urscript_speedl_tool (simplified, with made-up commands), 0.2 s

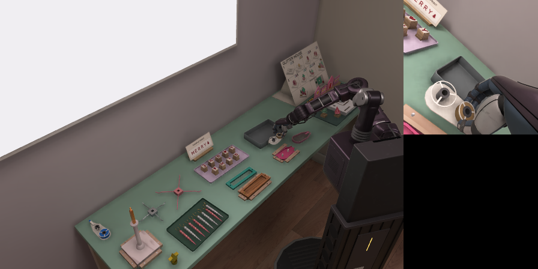R 355 1103 1389, -1 100 0, -68 0 74, 25, tips 13 21 104, 20 59 105, 5 57 105, -9 35 47, -18 35 43. Base. Camera 1173, -3 62 79, 100 5 0

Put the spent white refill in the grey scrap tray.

speedl(in_tool([-0.031, 0.220, 0.004, -0.02, -0.01, 0.15]), a=5)
rq_move(223)
set_thumb([0.000, 0.000, 0.000])
set_index([0.000, 0.000, 0.000])
set_middle([0.000, 0.000, 0.000])
set_ring([0.000, 0.000, 0.000])
set_little([0.000, 0.000, 0.000])
set_base([0.000, 0.000, 0.00])
